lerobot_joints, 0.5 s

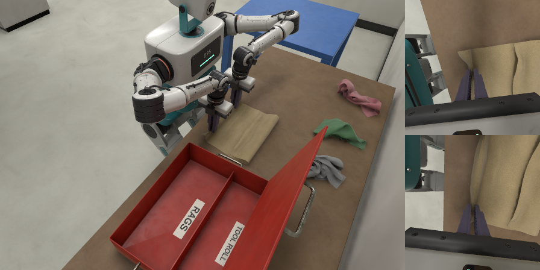R joints 122 43 -112 136 109 -74 -6, 286 -148 35, -4 0 -100, 100 2 -4, 9. L joints 104 20 -93 124 103 -84 14, 284 32 36, -3 0 -100, 100 2 -3, 8. Torso joints 286. Base. Camera 704 -803 904, -38 53 -76, 81 59 1
{"right_j1.pos": 121.6, "right_j2.pos": 42.6, "right_j3.pos": -112.3, "right_j4.pos": 135.7, "right_j5.pos": 109.0, "right_j6.pos": -74.1, "right_j7.pos": -5.7, "right_grip.pos": 7, "left_j1.pos": 103.5, "left_j2.pos": 20.0, "left_j3.pos": -93.0, "left_j4.pos": 123.7, "left_j5.pos": 103.5, "left_j6.pos": -83.8, "left_j7.pos": 13.8, "left_grip.pos": 7, "t1.pos": 286.2, "forward.pos": 0.0, "left.pos": 0.0, "turn_left.pos": 0.0}

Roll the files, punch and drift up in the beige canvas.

{"right_j1.pos": 124.0, "right_j2.pos": 41.2, "right_j3.pos": -108.5, "right_j4.pos": 123.6, "right_j5.pos": 120.4, "right_j6.pos": -82.5, "right_j7.pos": -15.9, "right_grip.pos": 7, "left_j1.pos": 105.6, "left_j2.pos": 20.9, "left_j3.pos": -88.0, "left_j4.pos": 113.1, "left_j5.pos": 112.6, "left_j6.pos": -90.7, "left_j7.pos": 3.9, "left_grip.pos": 3, "t1.pos": 286.1, "forward.pos": -0.2, "left.pos": 0.0, "turn_left.pos": 0.0}
